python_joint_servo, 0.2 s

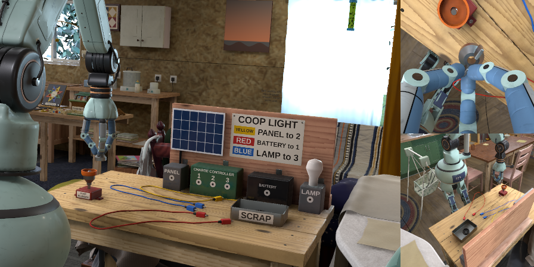R joints -17 28 109 -4 37 92, 436 136 151, 0 -1 -100, 30 -95 0, 0, tips 0 -11 145, 7 4 144, -3 3 145. Torso joints 291. Base. Camera -693 -761 431, 88 45 -15, 47 -88 6
arm.servo_j([-0.296, 0.481, 1.908, -0.066, 0.642, 1.612])
arm.gripper.move(0.000)
arm.move_thumb(0.000, -0.011, 0.145)
arm.move_index(0.007, 0.004, 0.144)
arm.move_middle(-0.003, 0.003, 0.145)
torso.move(0.291)
base.move(0.000, 0.000, 0.000)

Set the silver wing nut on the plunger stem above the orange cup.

arm.servo_j([-0.357, 0.515, 1.846, -0.068, 0.671, 1.673])
arm.gripper.move(0.013)
arm.move_thumb(0.000, 0.007, 0.135)
arm.move_index(-0.014, -0.008, 0.129)
arm.move_middle(0.017, -0.011, 0.127)
